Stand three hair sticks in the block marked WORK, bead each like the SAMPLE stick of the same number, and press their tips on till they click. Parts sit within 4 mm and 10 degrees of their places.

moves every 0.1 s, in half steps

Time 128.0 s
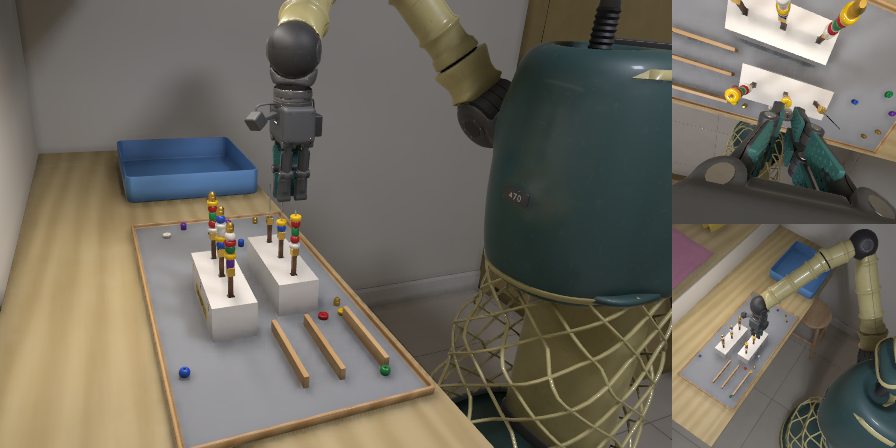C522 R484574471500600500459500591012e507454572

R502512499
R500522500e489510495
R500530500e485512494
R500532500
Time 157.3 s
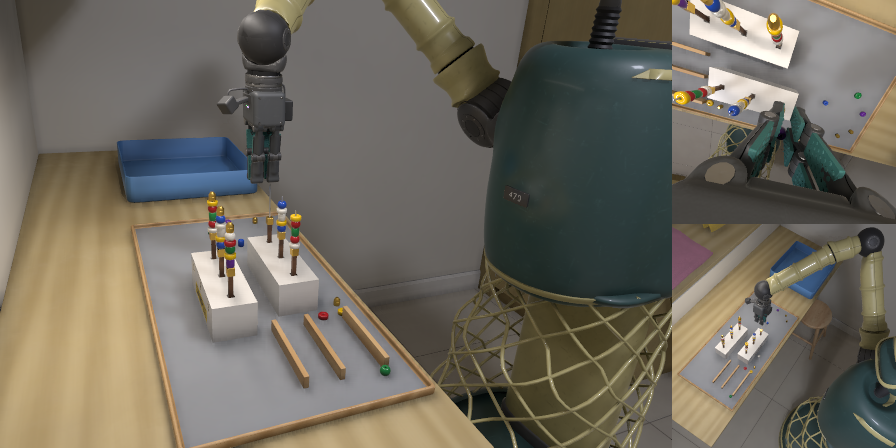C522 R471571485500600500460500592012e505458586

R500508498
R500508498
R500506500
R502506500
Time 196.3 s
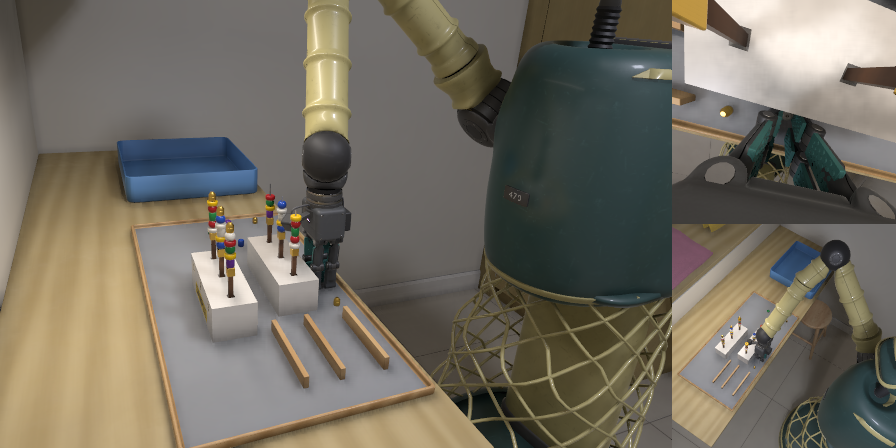C522 R499616472500600500460500592014e501461543

R500492500
R500478500
R502452500e513482536
R502426500e519476556
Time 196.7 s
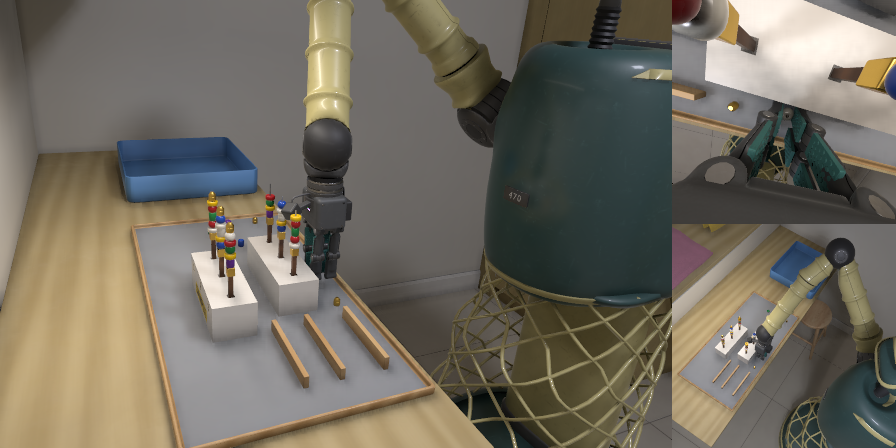C522 R499609472500600500460500592014e503459547

R495404503e522472574
R488394507e522472582
R478394513e521478586
R470396521e521484586
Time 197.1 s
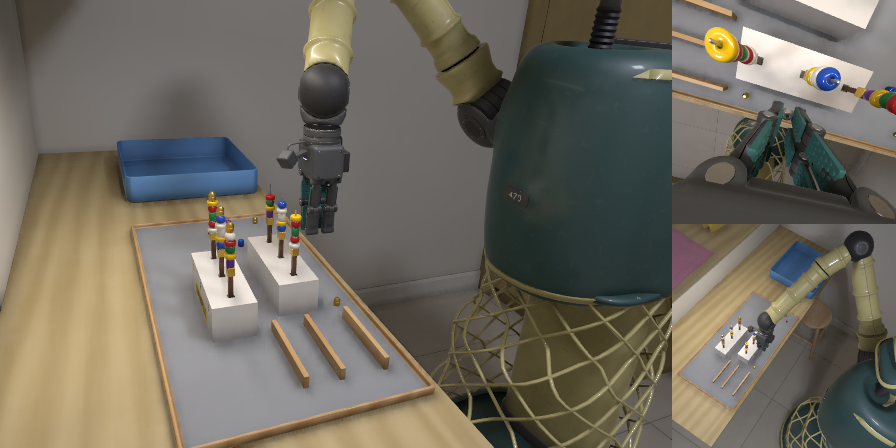C522 R496586474500600499460500592014e508453564

R464398526e522488584
R459404531e519492577
R444434539e507504568
R432468547e496516557
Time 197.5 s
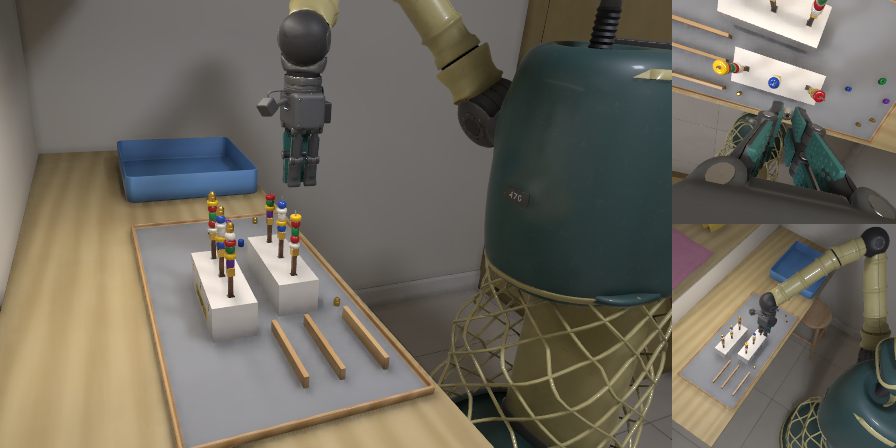C522 R486569482500600499460501592014e512452582

R437494544e489520543
R453502531e489514526
R477506517e494508509
R492508506
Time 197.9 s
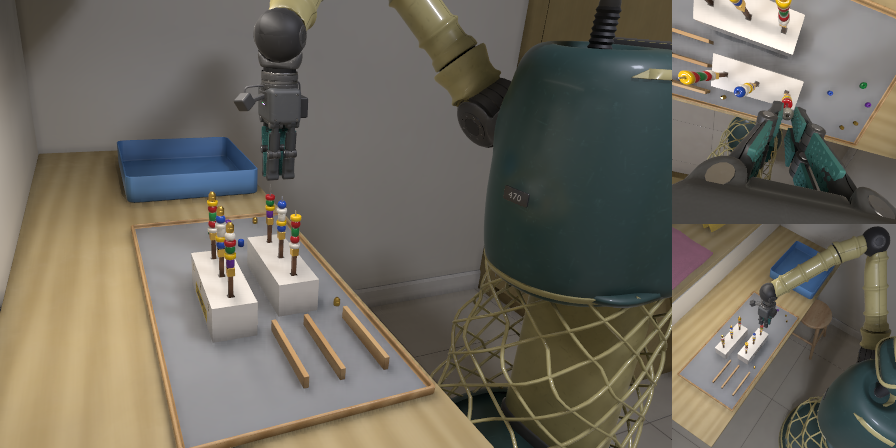C522 R477570487500600500460500592014e509455589

R500508502
R500506500
R500502498
hold
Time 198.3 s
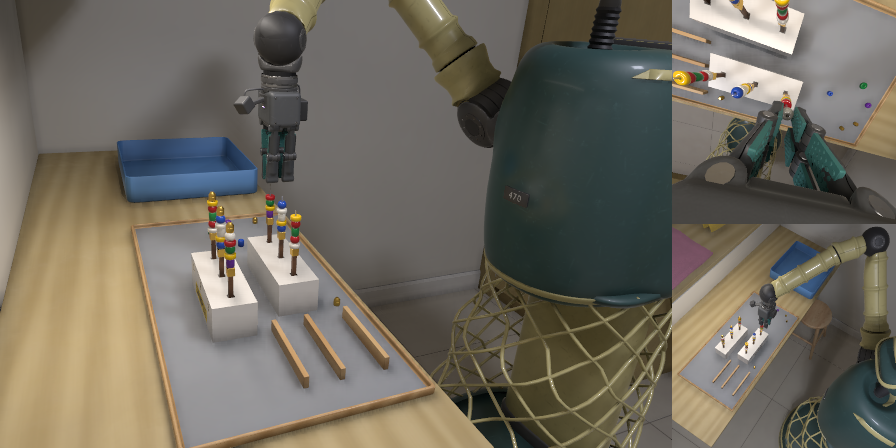C522 R477571488500600500460500592014e509455588

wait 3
R500500498
R500502498
R500504498
R500506500
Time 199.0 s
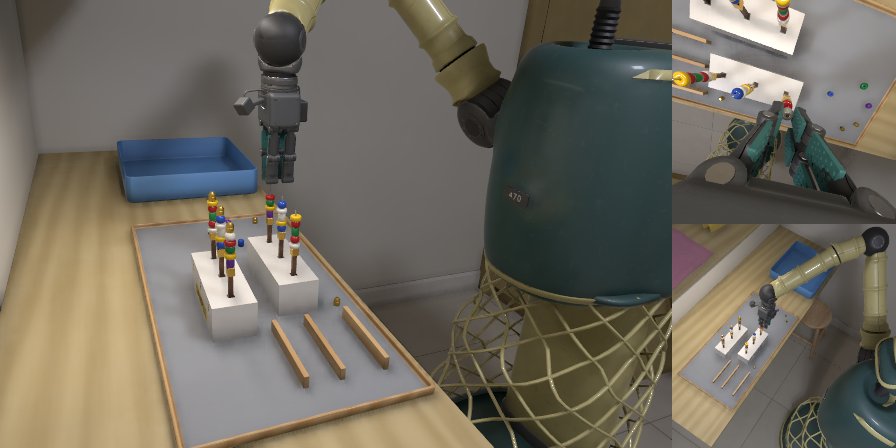C522 R477571487500600500460500592014e509455588

R500506500
R500506500
R500506500
R500508498
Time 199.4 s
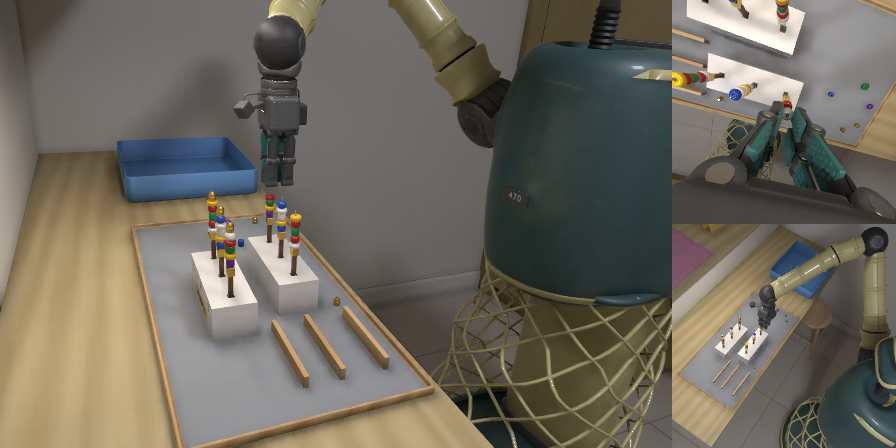C522 R477573487500600500460500592014e509456587

R500510498
R500510500
R502510500
R502510500
